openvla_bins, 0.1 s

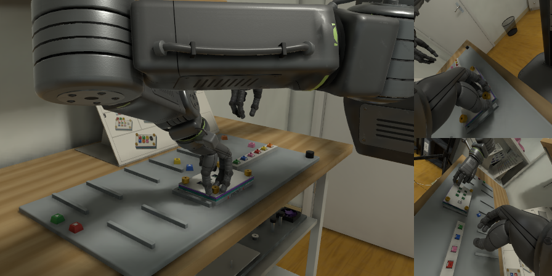R 99 -63 955, -3 95 30, -85 13 -51, 21, tips 12 22 105, 20 56 105, 5 56 105, -8 34 56, -18 33 50. L 16 95 745, -3 95 30, -68 20 -71, 16, tips 12 -23 105, 23 -51 106, 3 -52 106, -9 -35 52, -18 -34 46. Base. Camera 361, 3 -95 -30

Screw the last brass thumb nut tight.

128 128 128 128 128 128 66 128 128 128 128 128 128 128 128 128 128 128 128 128 128 128 128 128 128 128 128 128 38 128 126 127 127 130 127 128 129 127 128 128 128 128 128 128 128 128 128
